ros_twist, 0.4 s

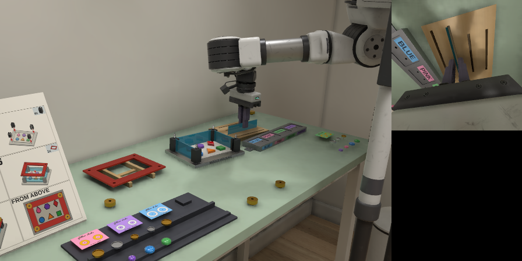R 662 -79 40, 0 0 -100, 99 -15 0, 9. Base. Camera -189 1127 499, 63 -71 -32, -74 -67 3

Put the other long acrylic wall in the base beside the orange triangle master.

twist: {linear: {x: 0.000, y: 0.000, z: 0.012}, angular: {x: 0.00, y: 0.00, z: 0.00}}
gripper: {position: 0.000}
cmd_vel: {linear: {x: 0.000, y: 0.000}, angular: {z: 0.000}}
